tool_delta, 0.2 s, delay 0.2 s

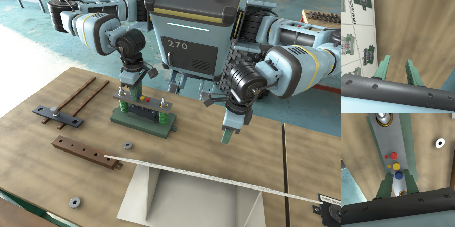R -112 487 580, 1 100 0, -34 0 -94, 29. L 196 484 394, 0 100 0, 35 0 94, 38. Base. Camera 617, 3 71 71, 100 -4 0

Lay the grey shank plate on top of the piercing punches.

R500501483500500500500 L500500500 B500500500
